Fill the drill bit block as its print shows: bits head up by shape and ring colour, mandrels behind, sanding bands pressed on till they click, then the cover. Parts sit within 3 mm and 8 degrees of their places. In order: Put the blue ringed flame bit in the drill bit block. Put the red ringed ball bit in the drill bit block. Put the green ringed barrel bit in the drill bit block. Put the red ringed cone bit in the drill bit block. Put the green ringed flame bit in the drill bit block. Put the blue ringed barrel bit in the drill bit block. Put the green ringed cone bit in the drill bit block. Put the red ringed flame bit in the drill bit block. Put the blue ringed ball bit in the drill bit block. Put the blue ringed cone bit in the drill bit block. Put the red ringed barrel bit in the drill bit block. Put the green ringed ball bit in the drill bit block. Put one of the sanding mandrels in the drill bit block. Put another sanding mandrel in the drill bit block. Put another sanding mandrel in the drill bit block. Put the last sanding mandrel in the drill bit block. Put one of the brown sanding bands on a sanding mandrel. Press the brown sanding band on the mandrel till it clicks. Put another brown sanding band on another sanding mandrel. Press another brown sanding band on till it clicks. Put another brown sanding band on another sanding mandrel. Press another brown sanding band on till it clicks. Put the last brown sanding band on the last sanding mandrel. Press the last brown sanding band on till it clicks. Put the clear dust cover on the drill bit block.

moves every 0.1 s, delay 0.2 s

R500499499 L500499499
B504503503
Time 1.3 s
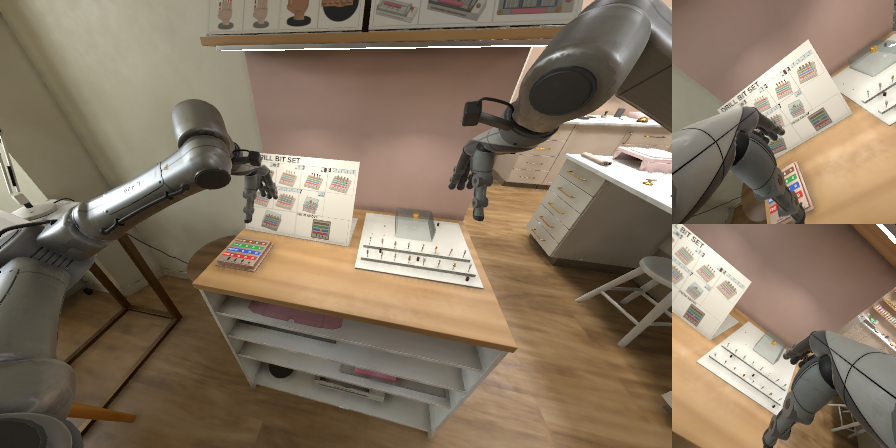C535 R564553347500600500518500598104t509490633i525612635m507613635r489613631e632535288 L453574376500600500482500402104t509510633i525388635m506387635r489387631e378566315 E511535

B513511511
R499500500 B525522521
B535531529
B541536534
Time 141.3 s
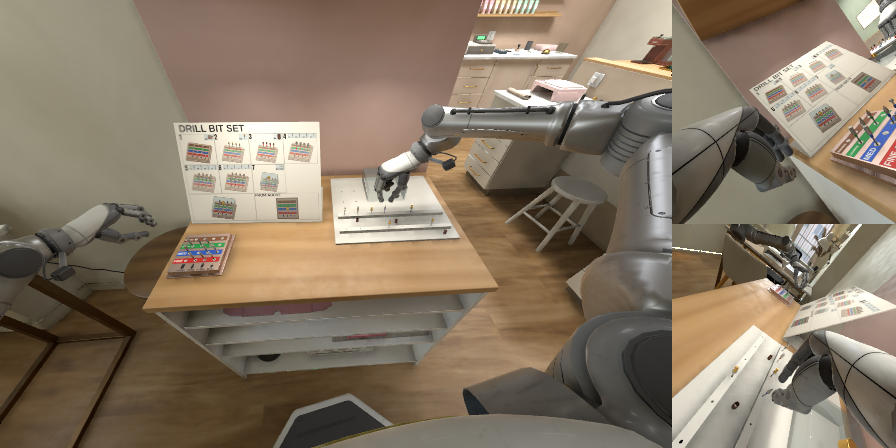C545 R541613387493600499400493493005t516535635i517566636m507547580r489543571e617536325 L371611355521582553470557424015t516465634i524434636m506434635r489433631e360605225 E486545

R500509499
hold
hold
hold
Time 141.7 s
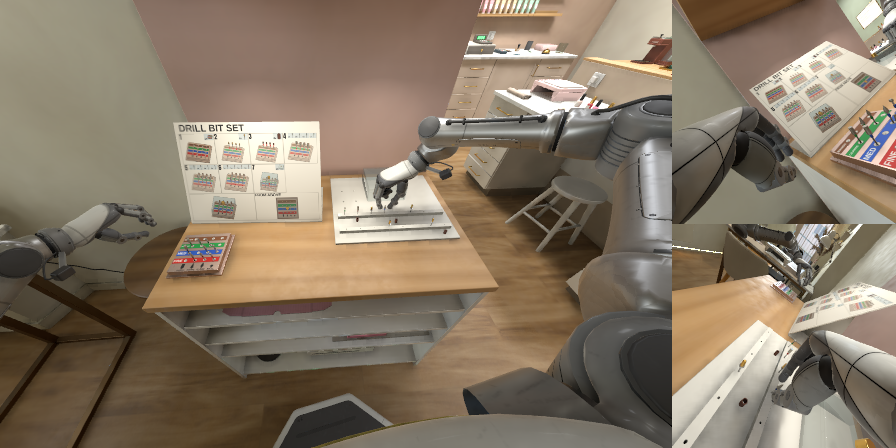C545 R540617386493600499400493493005t516535635i517566636m507547580r489543571e616537326 L371611355521582553470557424015t516465634i524434636m506434635r489433631e360604225 E486545

Rt501505500i500496500
Rt501506500i500494500
Rt501506500i500494500
Rt501505500i501494500
Rt501505500i501494500
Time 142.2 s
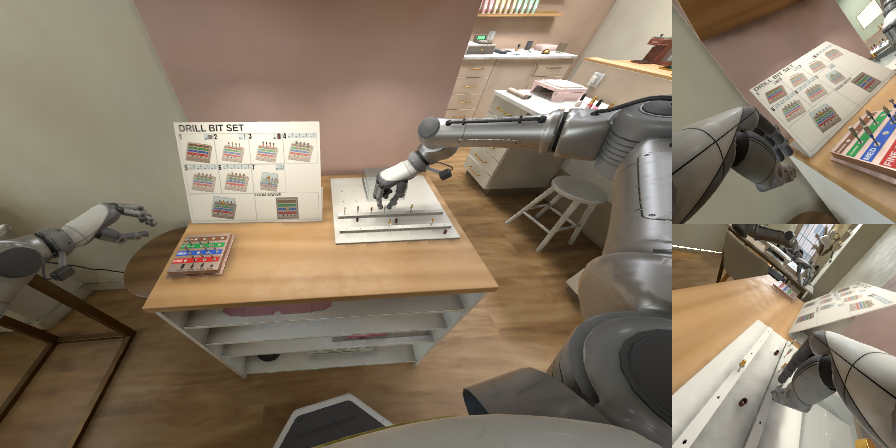C545 R540617387493600499400493493000t517540635i517562636m507547580r489543571e616536326 L371611355521582553470557424015t516465634i524434636m506434635r489433631e360604225 E486545

Rt501503499i501496499
Rt501505498i501494498m500500497r500500497
Ri500497498
Rm500500496r500500497
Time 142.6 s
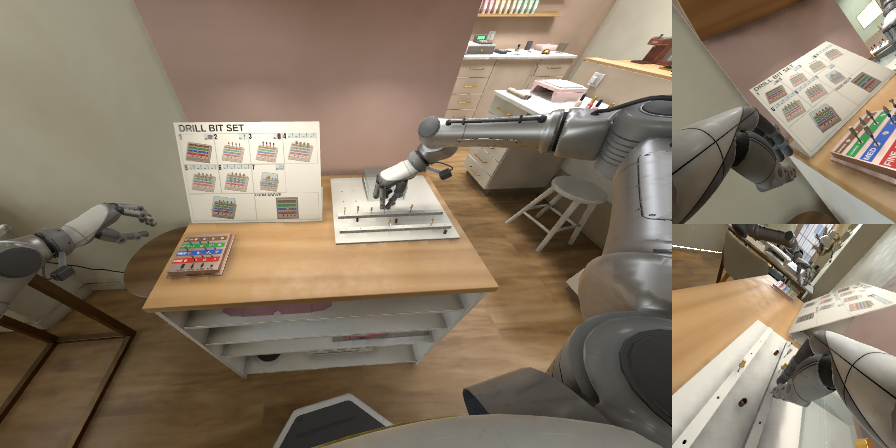C545 R540617387493600500400493493000t517540635i518557636m506547580r489543571e616536326 L371611355521582553470557424015t516465634i524434636m506434635r489433631e360604225 E486545

Ri500499499m500500497r500501497
hold
hold
R500493499
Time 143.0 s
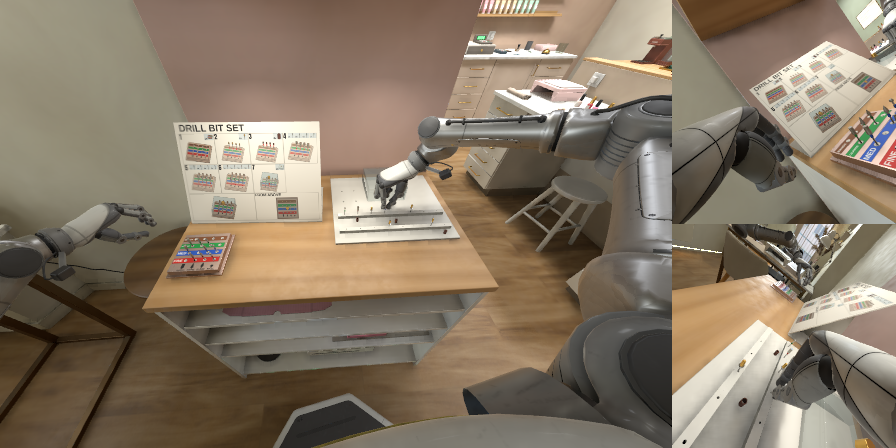C545 R540617387493600499400493493000t517540635i518556636m507547575r489544567e616536326 L371611355521582553470557424015t516465634i524434636m506434635r489433631e360604225 E486545

R500486499i500499499m500500499r500500499
R499475498
R495469497
R479471492500503500500e494485502
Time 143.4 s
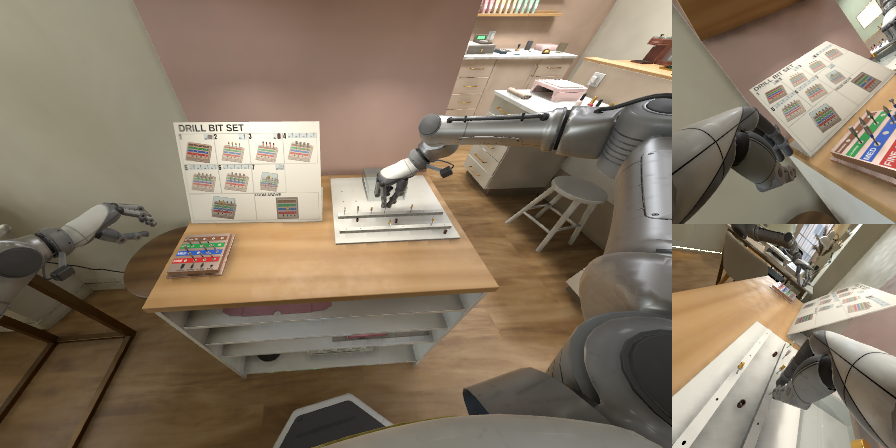C545 R540614386493600500400493493000t517540635i518556636m507547575r489544566e617534325 L371611355521582553470557424015t516465634i524434636m506434635r489433631e360604225 E486545

R461479487500506500500e488483506
R450489483500507500500e482486511
R446496482500508500500e478487513
R445499482500509501500e473485515
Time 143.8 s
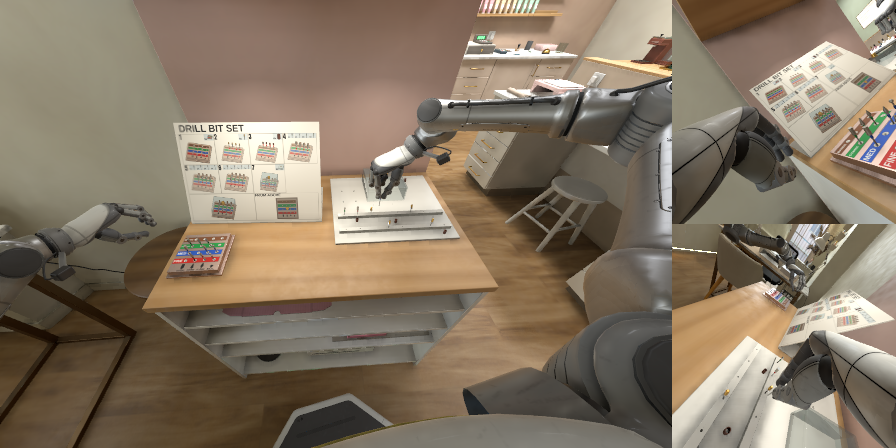C545 R529604383493600500400493499000t517539635i518556636m507547574r489544565e613528326 L371611355521582553470557424015t516465634i524434636m506434635r489433631e360605225 E486545

R446499482500509501500e468480515
R446499482501509501500
R446500482501510500500
R447499482501510500500e452473513
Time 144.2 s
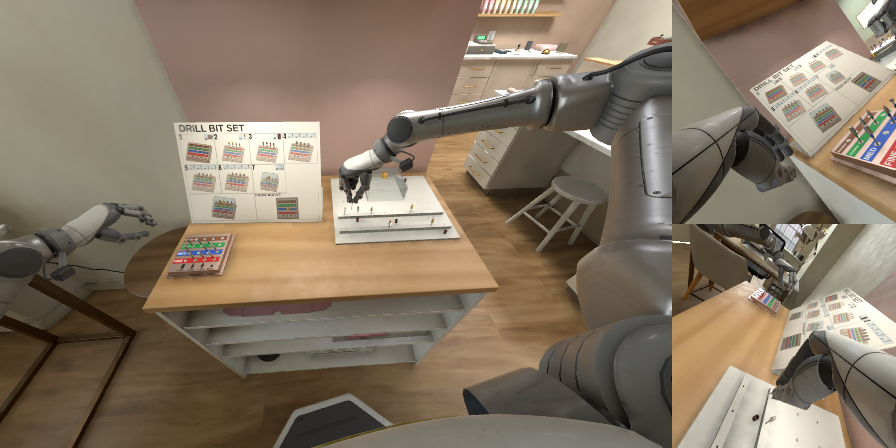C545 R507603376494600500401494511000t517539635i518556636m507547574r489544565e601519332 L371611355521582553470557424015t516465634i524434636m506434635r489433631e360605225 E486545

R448499482501510500500e462495515
R447500481500510501500
R447501482500510502500
R447500483501511502500
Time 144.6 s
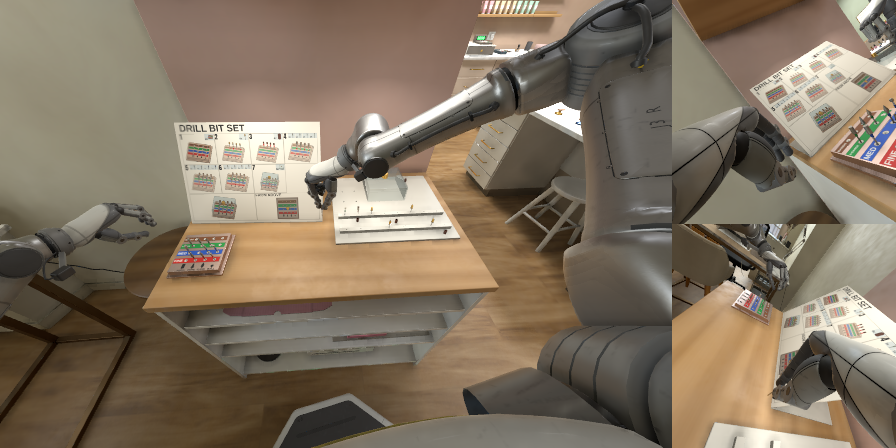C545 R485603369495600501403495525000t517539635i518556636m507547574r489544565e585516338 L372612355521582554470557424015t516465634i524434636m506434635r489433631e361605225 E486545

R446499483501511501500
R446499483501511501500e455523515
R446499483501511501500e449517511
R446499483501510501500e447516508
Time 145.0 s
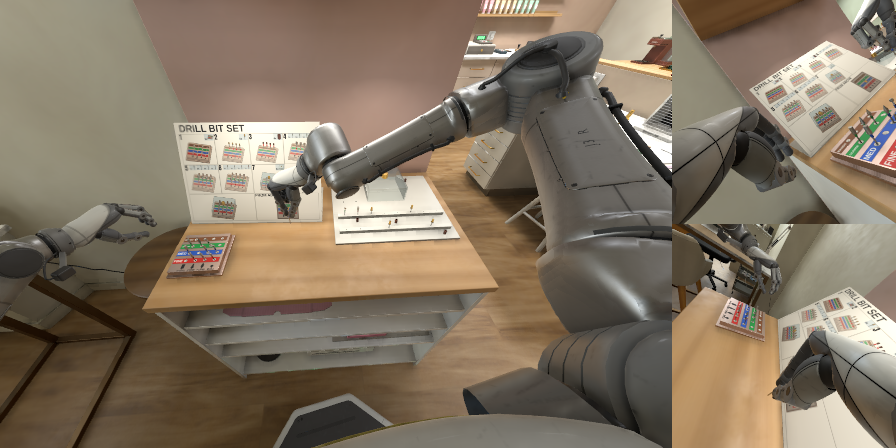C545 R462604362495600502408494539000t517539635i518556636m507547574r489544565e570526345 L372612355521582553470557424015t516465634i524434636m506434635r489433631e361605225 E486545

R446499483501510501500e444513504
R446499483501510501500e441511500
R447499483501510501500e441510496
R447499482501509501500e441509492
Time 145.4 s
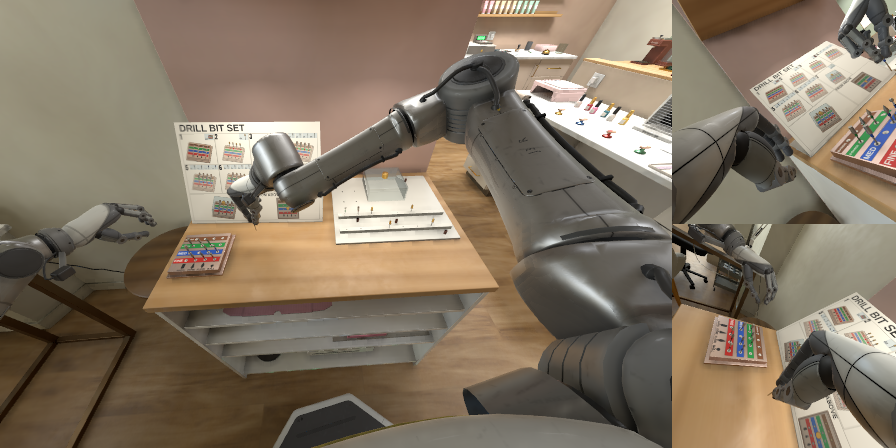C545 R440604355495600503415494552000t517539635i518556636m507547574r489544565e548530346 L372611355521582553470557424015t516465634i524434636m506434635r489433631e361605225 E486545

R447500482501508501500e441508488
R450506484501508500500
R455512486501507500500
R470518491
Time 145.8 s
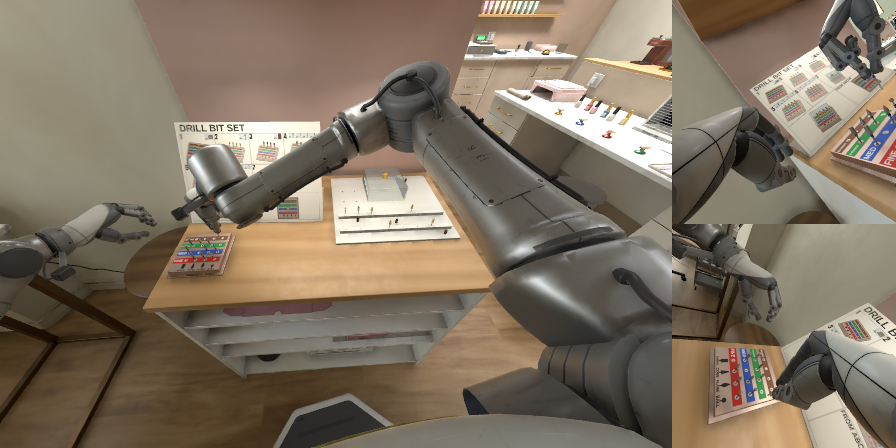C545 R418604348495600504422494562000t517539635i518556636m507547574r489544565e524533342 L372612355521582553470557424015t516465634i524434636m506434635r489433631e361605225 E486545

R487520496
R498514499
hold
hold
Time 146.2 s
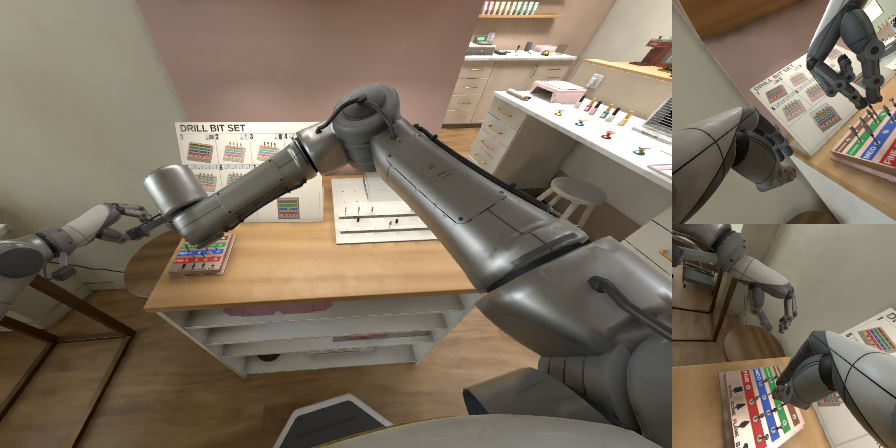C545 R407612345496600505425494565000t517539635i518556636m507547574r489544565e515540339 L372612355521582553470557424015t516465634i524434636m506434635r489433631e361605225 E486545

hold
hold
hold
R502499500
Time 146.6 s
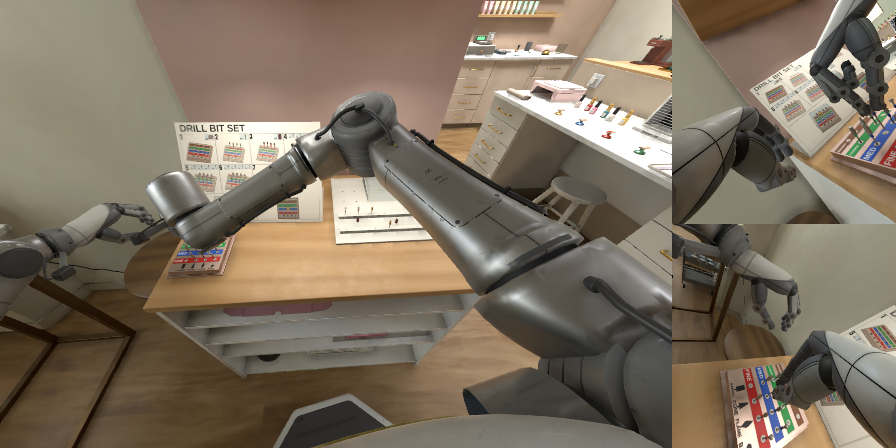C545 R407612345495600505425493565000t517539635i518556636m507547574r489544565e515541339 L372612355521582554470557424015t516465634i524434636m506434635r489433631e361605225 E486545

hold
hold
R501501500
R501502501
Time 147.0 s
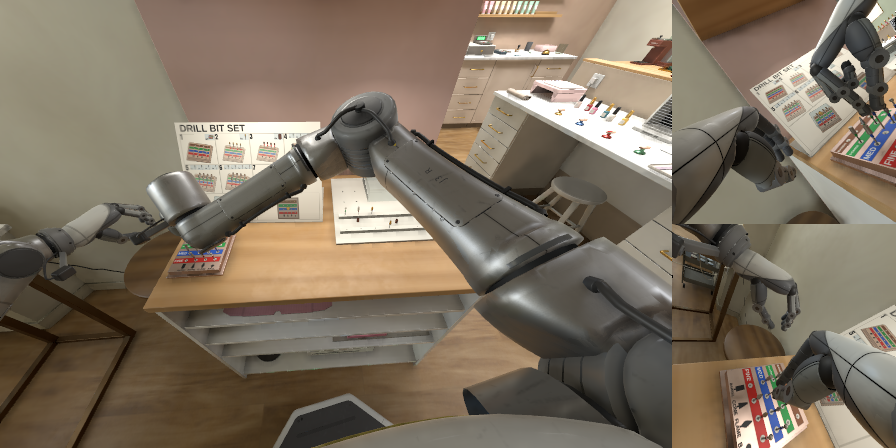C545 R407612345495600505425493565000t517539635i518556636m507547574r489544565e515541339 L372612355521582553470557424015t516465634i524434636m506434635r489433631e361605225 E486545

R501504501
R502504500
R502505499e497504499
R501506499e498503499
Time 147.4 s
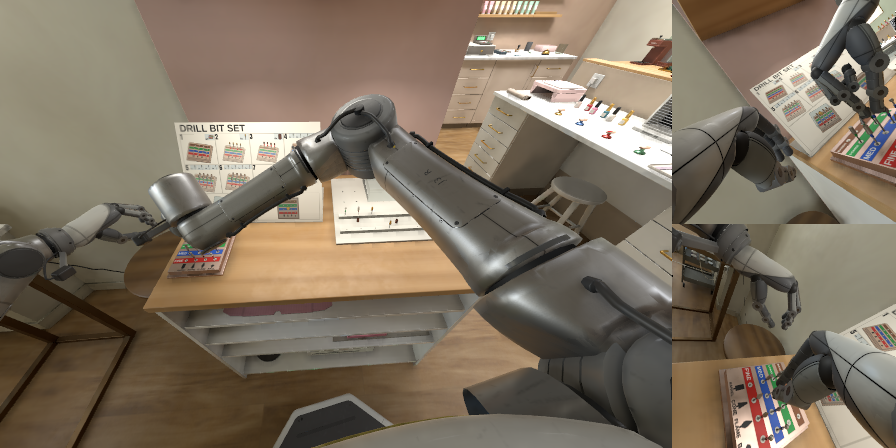C545 R407614345495600505425493565000t517539635i518556636m507547574r489544565e515542339 L372612355521582553470557424015t516465634i524434636m506434635r489433631e361605225 E486545

R501507500
R501507500
hold
hold
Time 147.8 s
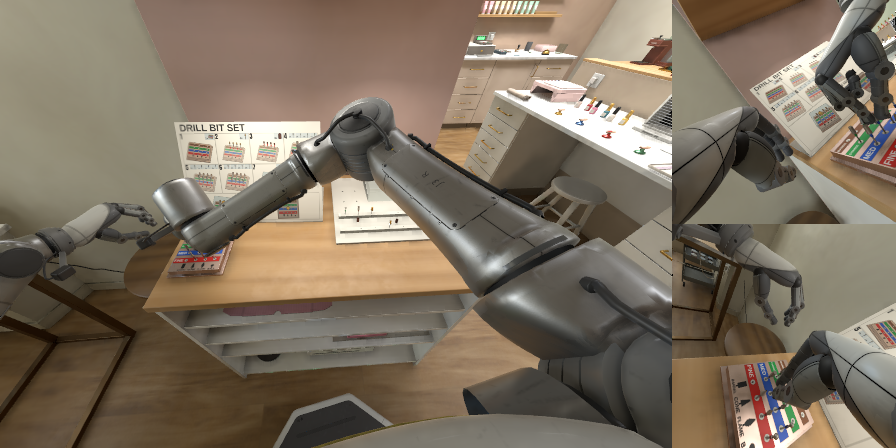C545 R407617346495600505425493565000t517539635i518556636m507547574r489544565e515543339 L372611355521582553470557424015t516465634i524434636m506434635r489433631e361604225 E486545

hold
hold
hold
R502499500
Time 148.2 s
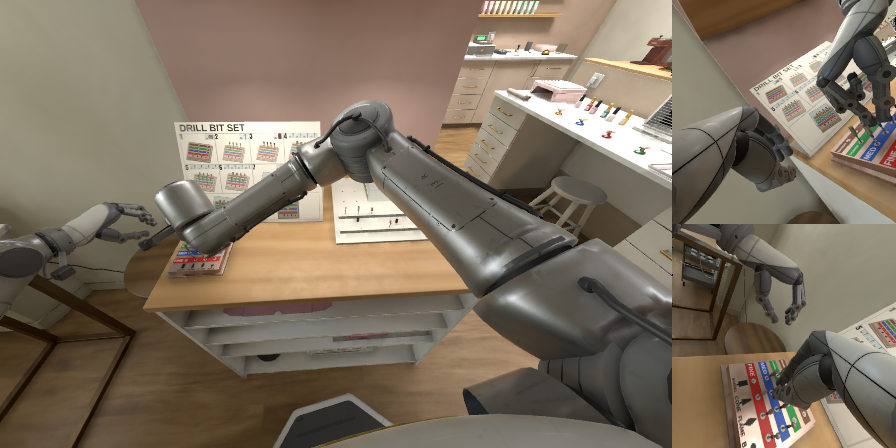C545 R407617345495600505425493565000t517539635i518556636m507547574r489544565e515544339 L372611355521582553470557424015t516465634i524434636m506434635r489433631e361604225 E486545

hold
hold
hold
Rt501504499i500499500
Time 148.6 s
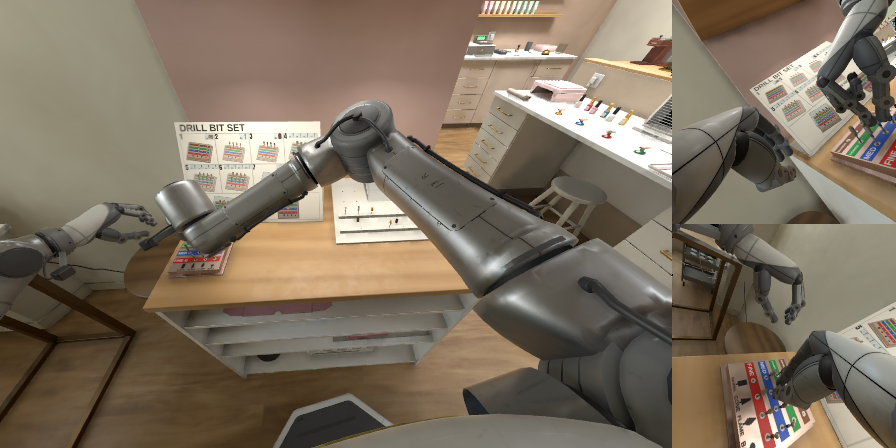C545 R407617346495600505425493565000t517540635i518556636m507547574r489544565e515544339 L372611355521582553470557424015t516465634i524434636m506434635r489433631e361604225 E486545

Rt500499500i500501500
hold
Ri500501500
Rt500500499
Rt500499500i499503501
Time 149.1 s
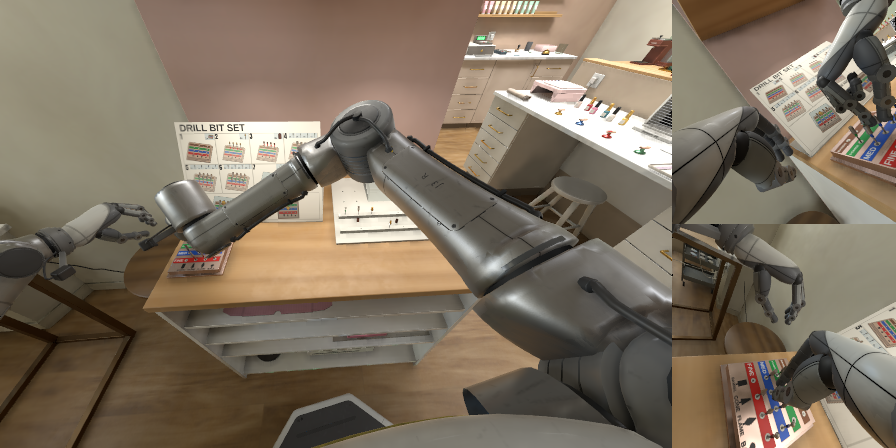C545 R407617346495600505425493565000t516537635i518555636m507547574r489544565e515544339 L372611355521582553470557424015t516465634i524434636m506434635r489433631e361604225 E486545

Rt500496499i499508501
Rt499494499i498517501m500500503r500499503
Rt500496499i499511499m500500504r500499504
Rt500499500i500503498m500500502r500499504
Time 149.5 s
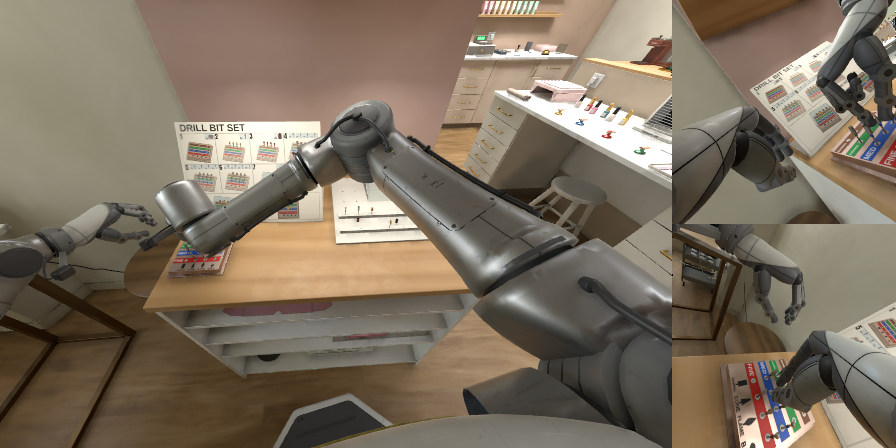C545 R407617346495600505425493565002t516535635i517559637m507547574r489544565e515544339 L372611355521582553470557424015t516465634i524434636m506434635r489433631e361604225 E486545

R501498499t500503500m500500502r500500503
Rt501504500i500498500m500500502
hold
hold
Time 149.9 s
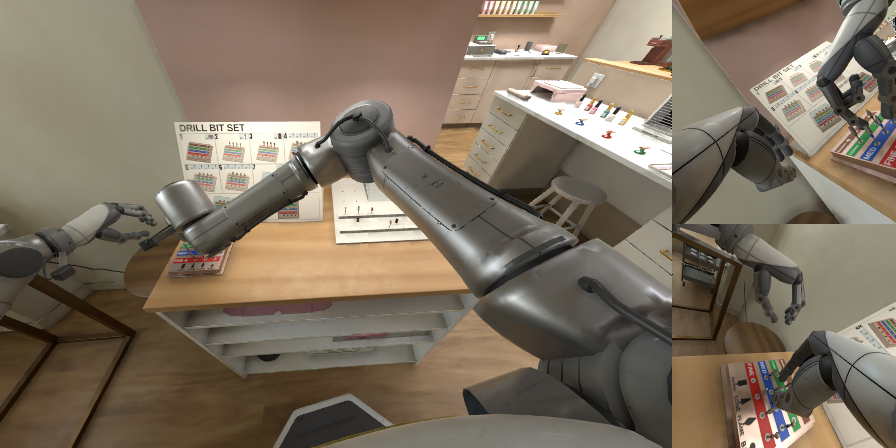C545 R407617346495600505425493565007t516534634i517566635m507547578r489543570e515543339 L372611355521582553470557424015t516465634i524434636m506434635r489433631e361604225 E486545

Rm500500501
hold
R502494499
R502484499
R511478502500499500500
R527479507500496500500e528483510
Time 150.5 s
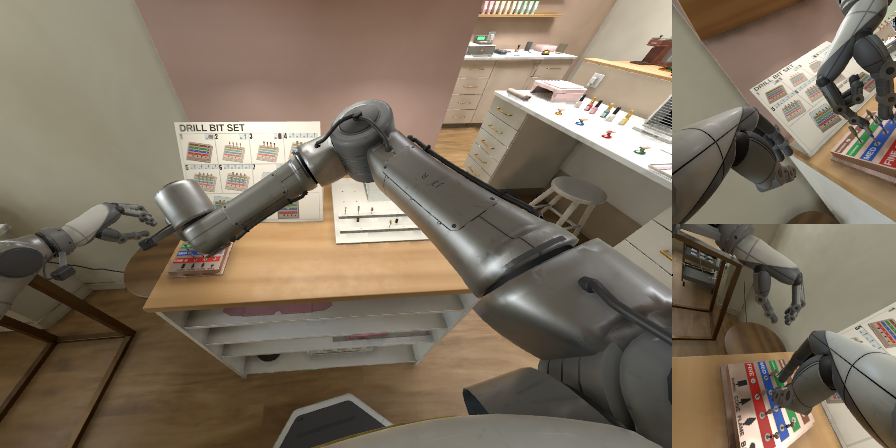C545 R407616346495600505425493565004t516536634i517565635m507547580r489544571e515542339 L372611355521582553470557424015t516465634i524434636m506434635r489433631e361604225 E486545

R544485513500493500500e544485515
R553492516499491500500e554491516
R556498516499490500500e556493513
R557500516499490500500e556493509
